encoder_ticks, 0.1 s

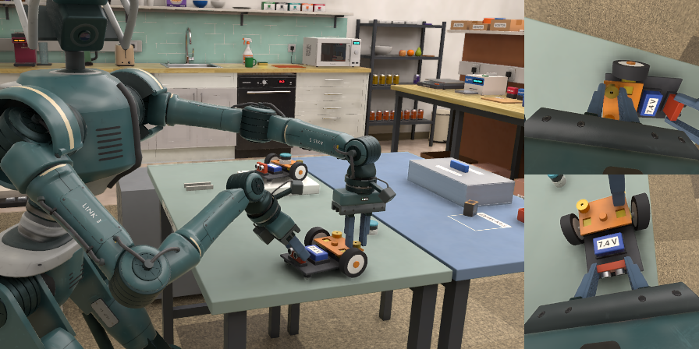R joints 47 11 -62 99 -150 74 29, 492 81 53, 48 42 -77, 65 -76 -1, 45. L joints 82 13 -85 46 -97 87 -27, 618 138 65, 0 0 -100, -86 -52 0, 24. Torso joints 355. Base. Camera 640 -1035 535, -20 94 -27, 98 21 3
2585,2178,1338,3179,346,2889,2380,45,2987,2201,1076,2570,942,3036,1745,24,355,0,0,2048

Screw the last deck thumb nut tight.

2585,2177,1338,3178,347,2890,2380,41,2989,2205,1067,2574,950,3032,1412,19,355,0,0,2048
